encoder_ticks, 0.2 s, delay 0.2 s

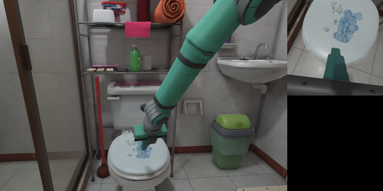R joints -26 77 147 74 9 13 101, 631 -122 127, 12 -52 -84, -98 -20 -1, 0. Camera 687 535 572, -8 -96 -29, -100 8 0
1748,2925,3716,2886,2145,2193,3198,0

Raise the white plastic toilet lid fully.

1748,2781,3672,2660,2326,2325,3179,0
